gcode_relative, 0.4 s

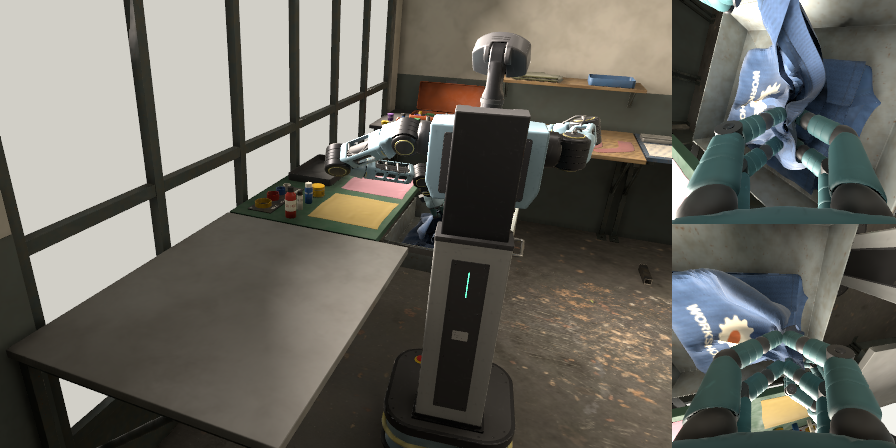R 394 9 836, -22 22 -95, -97 7 24, 0, tips 19 -8 129, 19 6 128, -19 4 127, -19 -5 128. L 371 113 768, 50 -38 -78, -87 -19 -46, 0, tips 19 11 129, 19 -5 128, -19 -7 128, -19 8 129. Base. Camera -1498 42 1512, 88 23 -40, 27 -96 3

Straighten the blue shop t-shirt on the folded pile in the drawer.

T1 G91 G1 X-1.2 Y1.2 Z-8.4 A0.8 B1.1 C0.5 S0.0
T2 G91 G1 X-10.5 Y0.5 Z-24.1 A1.9 B2.4 C-2.8 S0.0
